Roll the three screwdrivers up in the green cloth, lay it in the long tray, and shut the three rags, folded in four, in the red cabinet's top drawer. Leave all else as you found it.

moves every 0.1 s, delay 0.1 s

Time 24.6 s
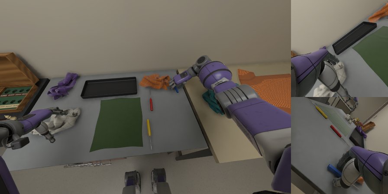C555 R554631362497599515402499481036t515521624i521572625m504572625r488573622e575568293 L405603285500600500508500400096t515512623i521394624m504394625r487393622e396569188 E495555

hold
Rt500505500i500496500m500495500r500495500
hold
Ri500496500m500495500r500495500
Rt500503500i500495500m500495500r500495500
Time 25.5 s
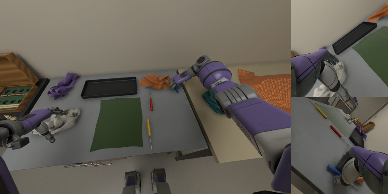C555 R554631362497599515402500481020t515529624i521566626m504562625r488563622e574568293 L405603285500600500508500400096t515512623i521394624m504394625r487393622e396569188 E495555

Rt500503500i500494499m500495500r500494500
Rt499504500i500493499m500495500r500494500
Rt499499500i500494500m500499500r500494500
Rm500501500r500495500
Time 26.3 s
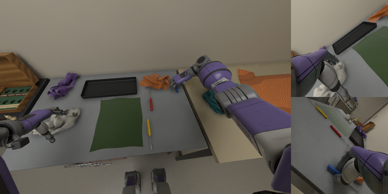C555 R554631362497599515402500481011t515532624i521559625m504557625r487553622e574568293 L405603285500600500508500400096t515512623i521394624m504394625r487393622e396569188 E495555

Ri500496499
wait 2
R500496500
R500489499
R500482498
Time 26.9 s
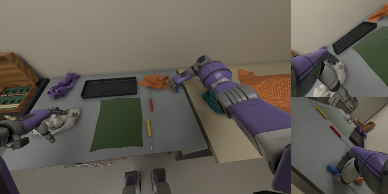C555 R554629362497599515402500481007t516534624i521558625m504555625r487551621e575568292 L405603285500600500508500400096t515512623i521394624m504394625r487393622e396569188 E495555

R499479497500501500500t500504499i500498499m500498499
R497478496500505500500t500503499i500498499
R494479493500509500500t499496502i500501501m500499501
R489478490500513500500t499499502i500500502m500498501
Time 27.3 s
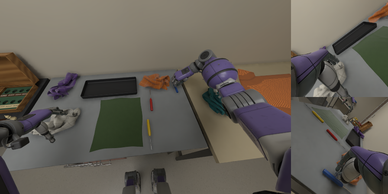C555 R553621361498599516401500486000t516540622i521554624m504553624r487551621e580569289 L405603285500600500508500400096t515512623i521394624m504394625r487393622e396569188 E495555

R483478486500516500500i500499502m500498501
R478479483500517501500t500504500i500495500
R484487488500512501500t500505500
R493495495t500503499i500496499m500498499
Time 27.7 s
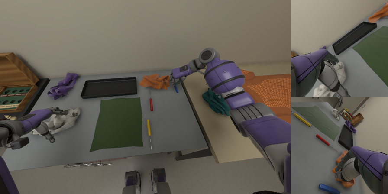C555 R546612355502599516400501508000t515540624i521553626m504551625r487551621e586575280 L405603285500600500508500400096t515512623i521394624m504394625r487393622e396569188 E495555

Rt501510497i499493498m500497499
Rt502516494i499489496m500495498
R500500500500500500500t501506498i500495498m500499499 B501500500
Rt501502500i500497499m501500500 B510499500
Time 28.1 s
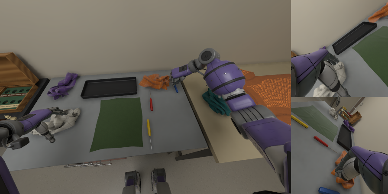C555 R545611354502599516401500510000t515543624i521551626m504549625r487551621e587576278 L405603285500600500508500400096t515512623i521394624m504394625r487393622e396569188 E495555

Rt501502499 B522498500
Rt500502499 B528498500
Rm500499500 B522498500
Rt500503499
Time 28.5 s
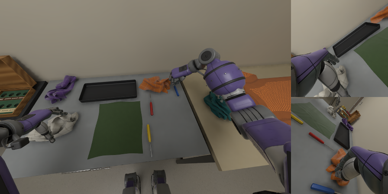C555 R545612354502599516401500511000t515541624i521551626m505550625r487551621e587576276 L405603285500600500508500400096t515512623i521394624m504394625r487393622e396569186 E495555

hold
hold
hold
hold
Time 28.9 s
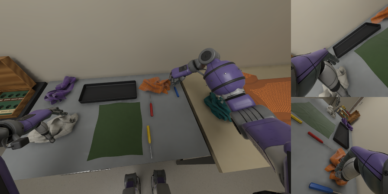C555 R545611354502599516401500511000t515541624i521551626m504549625r487551621e587576279 L405603286500600500508500400096t515512623i521394624m504394625r487393622e396570189 E495555

hold
hold
hold
Rt500499501i499504501m500500499
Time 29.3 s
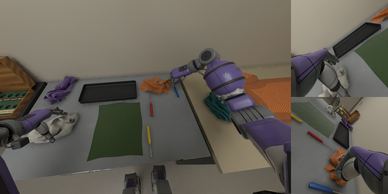C555 R545611354502599516401500511000t515541624i521551626m504549625r487551621e587576278 L405603285500600500508500400096t515512623i521394624m504394625r487393622e396569189 E495555

Rt500484503i499521503m501491486r501492493
Rt500470503i498540502m502488467r503483474
Rt500457499i495542498m502494459r503487456
Rt501467498m500503469r501499457
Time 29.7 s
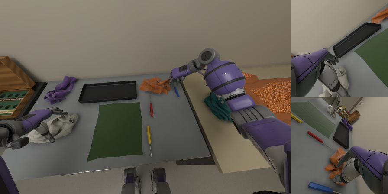C555 R545611354502599516401500511025t515520627i520582629m506537599r490536602e587576278 L405603285500600500508500400096t515512623i521394624m504394625r487393622e396569188 E495555

Rt501478496i497516495
Rt500488497m500502496
Ri499509497m500502497r500502497
hold
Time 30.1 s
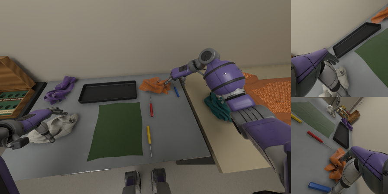C555 R545611354502599516401500511067t515490624i516601625m506542577r490540567e587576278 L405603285500600500508500400096t515512623i521394624m504394625r487393622e396569188 E495555

hold
Ri500503499
R502502501499499500500t500510502i500494501
R505506502497496500500t500515501i500488501
R508511503495494500500t500515498i500489500
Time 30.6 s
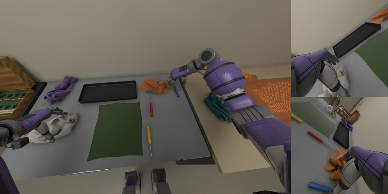C555 R546612354502599516400500510068t515490624i515602625m506544575r490541566e587576278 L405603285500600500508500400096t515512623i521394624m504394625r487393622e396569188 E495555

R510515505494492500500t500510494i500494498
R512517505494490500500t500510488i500493490
R512517505494490500500t501510485i501488482
R511515505494491500500t501511488i501490484
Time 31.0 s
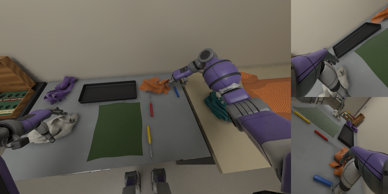C555 R550617356500600508400500498042t515509618i515587623m506544575r490541566e583572284 L405603285500600500508500400096t515512623i521394624m504394625r487393622e396569188 E495555

R508511504495493499500t501512494i501491492
R505506502497496499500t500507499i500496500
R503503500t500502499i500496499m500500499r500500499
Rt500498500i500498500r500499500
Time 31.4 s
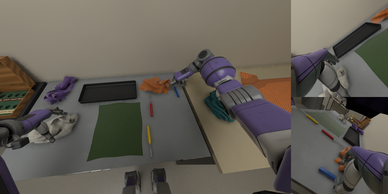C555 R553622357500600500401500488021t517522607i516574608m506544575r490541566e577567292 L405603285500600500508500400096t515512623i521394624m504394625r487393622e396569188 E495555

R500500500500500500500t501500500i501495500
Rt500502500
Rt500501499i500499499
Rt500505498i500496498m500500499r500501499
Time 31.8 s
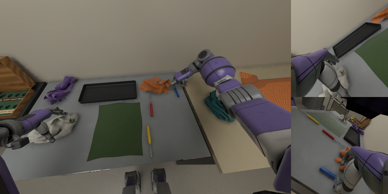C555 R554623357500600500401500487019t517522607i517569608m506544574r490540566e577567292 L405603285500600500508500400096t515512623i521394624m504394625r487393622e396569188 E495555

Rt500501500i500499500m500500501r500501500
Rt500501500i500498500m500500501
Rt501504499i501496499m500500498r500500498
Rt500501500i500501500m500500501r500499500
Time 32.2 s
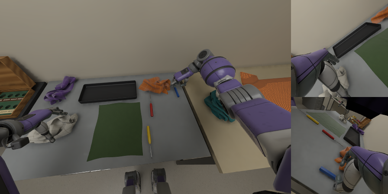C555 R553623357500600500401500488015t517525606i517567607m506543574r490541566e577567292 L405603285500600500508500400096t515512623i521394624m504394625r487393622e396569188 E495555

Rt500499501m500500501
hold
hold
hold
R500503500
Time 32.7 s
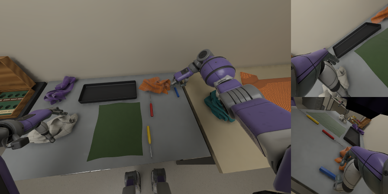C555 R553623357500600500401500488016t517525607i517568607m506543574r490540566e577567292 L405603285500600500508500400096t515512623i521394624m504394625r487393622e396569188 E495555

R500506500
R500509500
R501510501
R500511501
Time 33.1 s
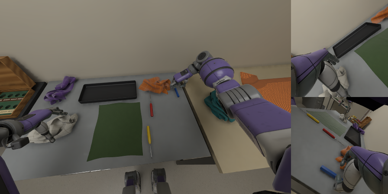C555 R554626357500600500401500488016t517525607i517569607m506543574r490540566e576567292 L405603285500600500508500400096t515512623i521394624m504394625r487393622e396569188 E495555

R500511500
R500512500
R500512500
R500511501
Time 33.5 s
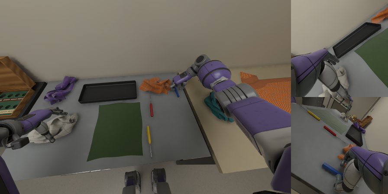C555 R554631357500600500401500488016t517525607i517569607m506543574r490540566e574567293 L405603285500600500508500400096t515512623i521394624m504394625r487393622e396569188 E495555

R500510501
R500509500
R500507500
hold
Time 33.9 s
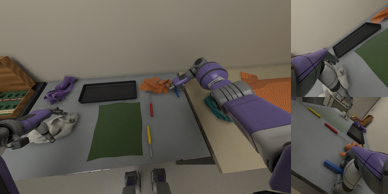C555 R554635357500600500401500487016t517525607i517569607m506543574r490540566e571566295 L405603285500600500508500400096t515512623i521394624m504394625r487393622e396569188 E495555

R500501500
hold
hold
R500502500
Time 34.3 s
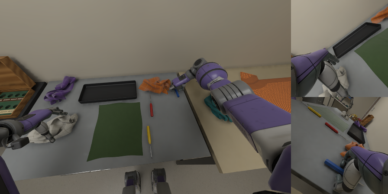C555 R554635357500600500401500488016t517525607i517569607m506543574r490540566e571566295 L405603285500600500508500400096t515512623i521394624m504394625r487393622e396569188 E495555

R500503500
hold
R500501500
hold
Ri500500501
Rt500503500i500498501
Rt500505500i500496501
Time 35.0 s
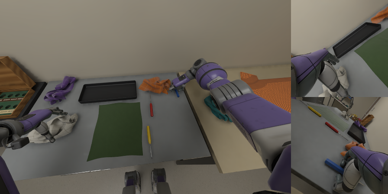C555 R554636357500600500401500488016t517525606i517568607m506543574r490540566e570566296 L405603285500600500508500400096t515512623i521394624m504394625r487393622e396569188 E495555

Ri500495501
Ri500495500
Rt500502500i500495500
Ri500495500
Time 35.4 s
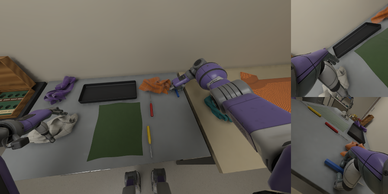C555 R554636357500600500401500488009t517530607i518564608m506543574r490540566e570566296 L405603285500600500508500400096t515512623i521394624m504394625r487393622e396569188 E495555

Rt500502500i500495501
Ri500500501
Rt500501499i500499499m500500499
R501502500t501503498i501497498m500500497r500500497
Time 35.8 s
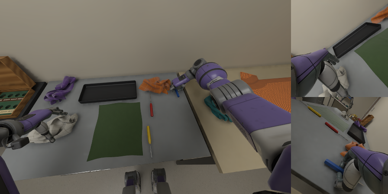C555 R554636357500600500401500488006t517531607i518560608m506543574r490540566e570566296 L405603285500600500508500400096t515512623i521394624m504394625r487393622e396569188 E495555

Rt501502498
Rt501503499i501496499m500500497r500500497
Rm500500497r500500497
Rt500503499i500496499m500500497r500500497
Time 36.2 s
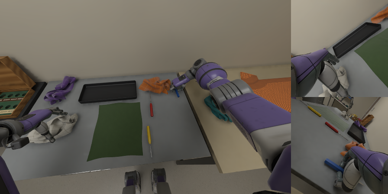C555 R554636357500600500401500488005t518532606i519560607m506543571r490540563e570565296 L405603285500600500508500400096t515512623i521394624m504394625r487393622e396569188 E495555

Rm500500497r500500497
hold
R500501500m500500497r500501498
R500500500
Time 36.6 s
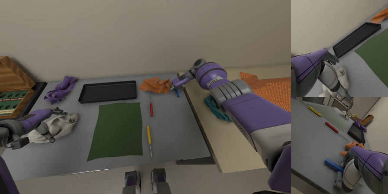C555 R554636357500600500401500487004t518532606i518560607m506543567r490540559e570565296 L405603285500600500508500400096t515512623i521394624m504394625r487393622e396569188 E495555

R500498500
R500495500m500501499r499502499
R500492500
R500491500
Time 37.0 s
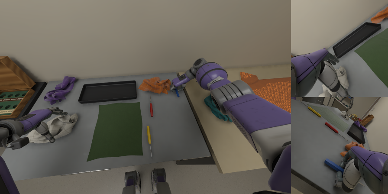C555 R554635357500600500401500487004t518532606i518560608m506544565r490541558e571566295 L405603285500600500508500400096t515512623i521394624m504394625r487393622e396569188 E495555

R500489500
R500487500
R500486500500501500500
R499484499500503500500
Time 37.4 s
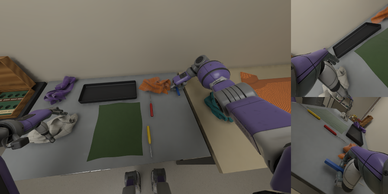C555 R554630357500600500401500488005t518532606i518560608m506544564r489543557e574567293 L405603285500600500508500400096t515512623i521394624m504394625r487393622e396569188 E495555

R497479496500505500500
R494475493500506500500
R492475491500508501500
R489479490499510501500
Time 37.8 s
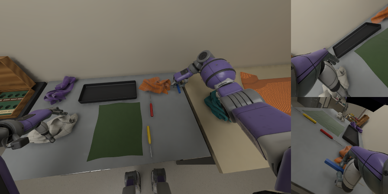C555 R552621356501600501400501494005t518532606i518560608m506544564r489543557e579570289 L405603285500600500508500400096t515512623i521394624m504394625r487393622e396569188 E495555

R487484489499512500500
R485488488500515500500
R483491486500517501500e513512479
R481491484500517501500
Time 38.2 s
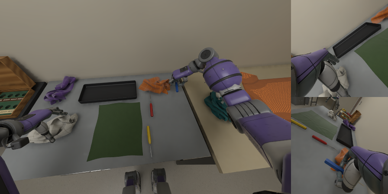C555 R547614351501600500401501512005t518532606i518560608m506544564r489543557e585575281 L405603285500600500508500400096t515512623i521394624m504394625r487393622e396569188 E495555

R478492483500517501500
R476493482500517501500
R475494482499517500500
R474495482499517500500
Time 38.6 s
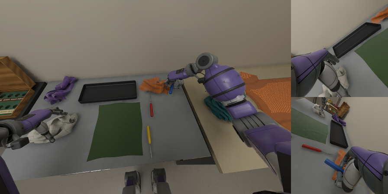C555 R538610344500600501407500537005t518532606i518560608m506544564r489543557e588580272 L405603285500600500508500400096t515512623i521394624m504394625r487393622e396569188 E495555

R475497483500517500500
R475499483500517501500
R476500484500517501500
R477501485500517500500
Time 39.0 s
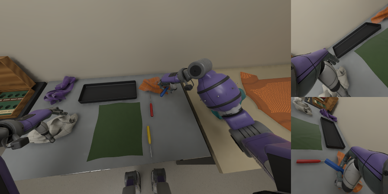C555 R527609337500600500419500559005t518532606i518560608m506544564r489543557e587585267 L405603285500600500508500400096t515512623i521394624m504394625r487393622e396569188 E495555

R476502485500517500500
R476503485500517500500
R475505484500517500500
R476505485500517500500
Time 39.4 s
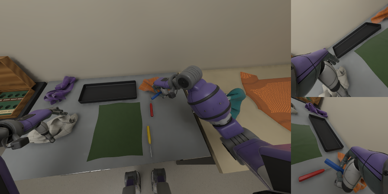C555 R517610330500600500436500577005t518532606i518560608m506544564r489543557e580591263 L405603285500600500508500400096t515512623i521394624m504394625r487393622e396569188 E495555

R476506486500517500500
R475507486500517500500
R475508485500517500500
R474510485500517500500
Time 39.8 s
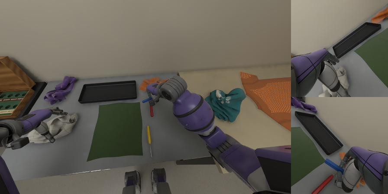C555 R507612324499600500458500591005t518532606i518560608m506544564r489543557e569597259 L405603285500600500508500400096t515512623i521394624m504394625r487393622e396569188 E495555

R475511486500517499500e470509490
R475512486500516499500e477504497
R479510489500513500500e482502499
R486508493500509500500e485502497
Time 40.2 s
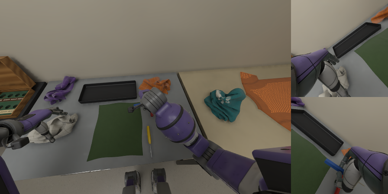C555 R496617318500600500482500598005t518532606i518560608m506544564r489543557e557601255 L405603285500600500508500400096t515512623i521394624m504394625r487393622e396569188 E495555

R492504495500505500500e490502497
hold
hold
hold
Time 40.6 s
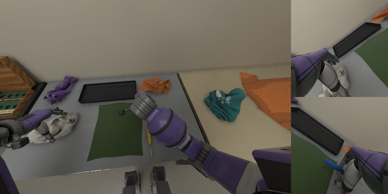C555 R492619316500600500491500600005t518532606i518560608m506544564r489543557e552602254 L405603285500600500508500400096t515512623i521394624m504394625r487393622e396569188 E495555

B498502500
B494506500
B488513501
B482520501
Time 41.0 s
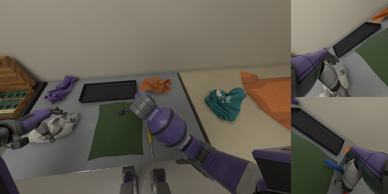C555 R492619316500600500490500600005t518532606i518560608m506544564r489543557e553602254 L405603285500600500508500400096t515512623i521394624m504394625r487393622e396569188 E495555

B476527501
B472531501
R499500499t499502498 B470534502
B469534502
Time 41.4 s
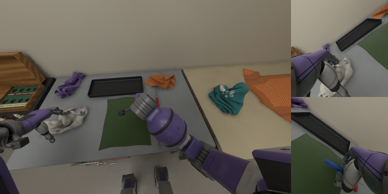C555 R492619316500600500490500600005t518532606i518560608m506544564r489543557e554602256 L405603285500600500508500400096t515512623i521394624m504394625r487393622e398569190 E495555

B469534501
B471532501
B475528501
B479523501
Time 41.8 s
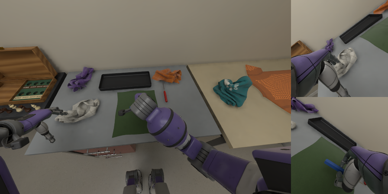C555 R492619316500600500490500600005t517533606i518560608m506544564r489543557e554602256 L405603285500600500508500400096t515512623i521394624m504394625r487393622e398569190 E495555

B484518501
B490511501
hold
hold
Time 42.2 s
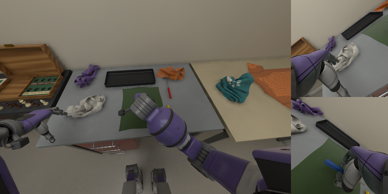C555 R492619316500600500490500600005t517533606i518560608m506544564r489543557e553602255 L405603285500600500508500400096t515512623i521394624m504394625r487393622e397569189 E495555

hold
hold
hold
hold
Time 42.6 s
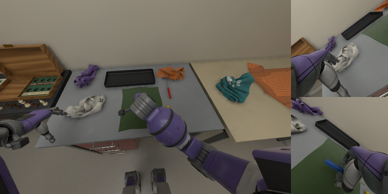C555 R492619316500600500490500600005t517533606i518560608m506544564r489543557e553602254 L405603285500600500508500400096t515512623i521394624m504394625r487393622e396569188 E495555

hold
R501508501
R501515502500501500500
R501521502e509499500
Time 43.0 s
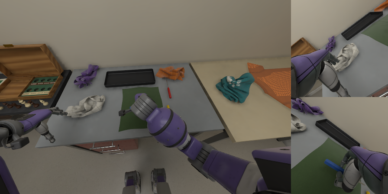C555 R492621316500600500491500600005t517533606i518560608m506544564r489543557e553602254 L405603285500600500508500400096t515512623i521394624m504394625r487393622e396569188 E495555

R501523503500502500500e512497505
R502522503500502500500e509498502
R501519501e504501498
R501515500500501500500e502501496
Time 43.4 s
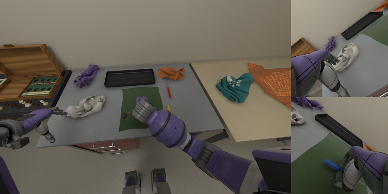C555 R492630317500600500493500600005t517533606i518560608m506544564r489543557e556601254 L405603285500600500508500400096t515512623i521394624m504394625r487393622e396569188 E495555

R500512500
R500507500
R500505500
hold
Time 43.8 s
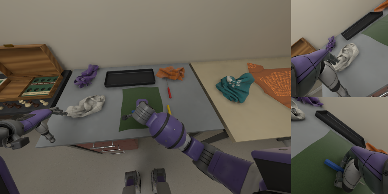C555 R492635317500600500494500600005t517533606i518560608m506544564r489543557e557602253 L405603285500600500508500400096t515512623i521394624m504394625r487393622e396569188 E495555

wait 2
Rt500501499i501498499
Rt500499500i500499500
Ri500501500
Rt500498500i500502500
